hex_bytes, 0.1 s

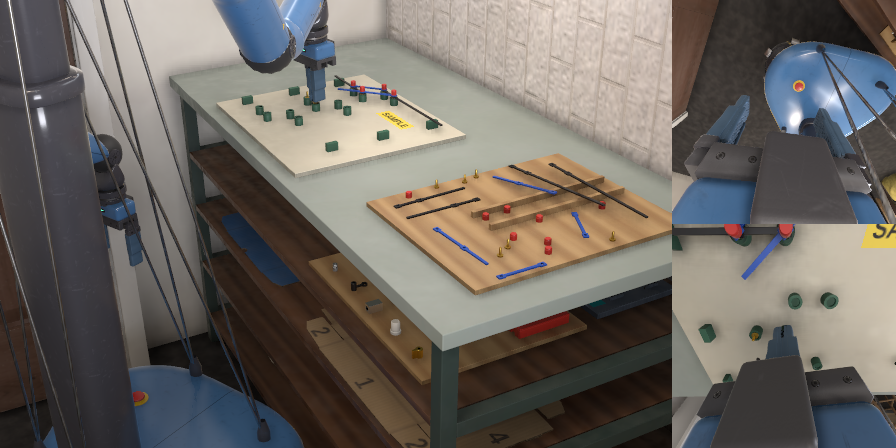R -66 683 1922, 3 100 2, 59 0 -81, 2. L -486 928 1685, 0 100 0, 79 0 -62, 94. Base. Camera 1508, -2 46 89, 100 4 0

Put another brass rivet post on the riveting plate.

8007FF813800800800FE5800800800800800800000800800800
